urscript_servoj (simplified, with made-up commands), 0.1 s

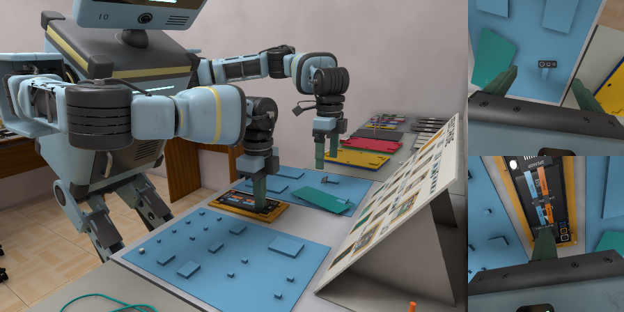R joints 120 12 -96 87 86 -83 75, 523 -7 777, 2 1 -100, 0 100 1, 0. L joints 132 36 -106 83 -82 80 -135, 597 230 822, 0 0 -100, 0 100 0, 100. Torso joints 311. Base. Camera 855 -557 1098, -56 77 -31, 82 58 -5
right: servoj([2.0930, 0.2163, -1.6713, 1.5127, 1.5042, -1.4454, 1.3051])
right: rq_move(255)
left: servoj([2.2965, 0.6310, -1.8440, 1.4479, -1.4269, 1.4020, -2.3554])
left: rq_move(24)
set_torso([0.311])
set_base([0.000, 0.000, 0.0000])

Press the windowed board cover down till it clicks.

right: servoj([2.0631, 0.2136, -1.6889, 1.4986, 1.4914, -1.4293, 1.2968])
left: servoj([2.2950, 0.6264, -1.8434, 1.4378, -1.4251, 1.4034, -2.3610])
